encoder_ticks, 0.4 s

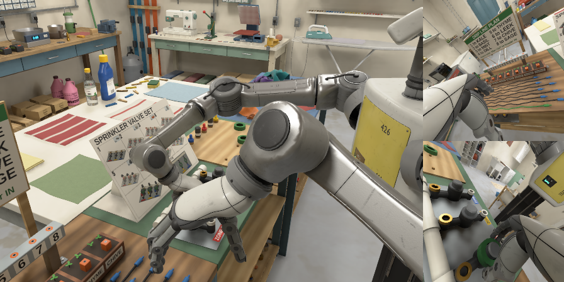R joints 82 31 -93 58 -61 100 31, 586 -104 904, 0 1 -100, -99 -13 0, 64, tips 12 11 134, 26 91 136, 7 91 136, -11 43 71. L joints 57 87 -33 133 76 -83 62, 560 335 1178, 0 0 -100, -100 0 0, 104, tips 9 10 133, 25 -112 135, 7 -113 135, -11 -113 131. Torso joints 732. Base. Camera 560 716 1567, -4 -89 -46, -100 4 1
2976,2404,989,2709,1353,3189,2404,64,12,11,134,26,91,136,7,91,136,-11,43,71,2696,3038,1674,3563,2909,1101,2749,104,9,10,133,25,-112,135,7,-113,135,-11,-113,131,732,0,0,2048

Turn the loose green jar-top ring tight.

3065,2363,915,2819,1144,3221,2002,64,12,11,134,26,91,136,7,91,136,-11,43,71,2702,3037,1675,3561,2915,1096,2748,104,9,10,133,25,-112,135,7,-113,135,-11,-113,131,728,0,0,2048
